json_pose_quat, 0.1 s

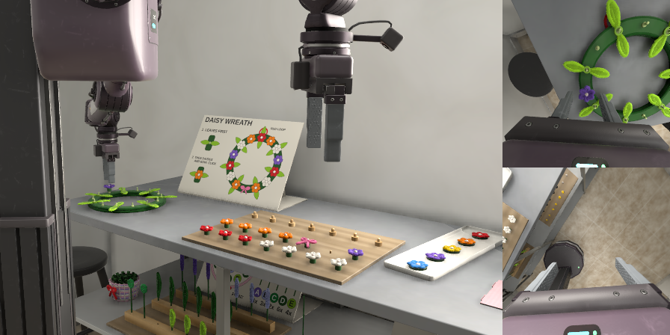R 393 -327 331, 0 0 -100, 0 -100 0, 110. L -98 733 68, 0 0 -100, 42 -91 0, 50. Base. Camera 236 -1038 434, 8 98 -18, 100 -8 1
{"right": {"position": [0.393, -0.327, 0.331], "rotation": [0.000, 1.000, 0.000, -0.001], "gripper": 0.110}, "left": {"position": [-0.098, 0.733, 0.068], "rotation": [0.002, 0.977, 0.213, -0.001], "gripper": 0.050}, "base": [0.000, 0.000, 0.000]}

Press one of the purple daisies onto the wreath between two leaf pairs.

{"right": {"rotation": [0.000, 1.000, 0.000, 0.000]}, "left": {"position": [-0.098, 0.732, 0.068]}}
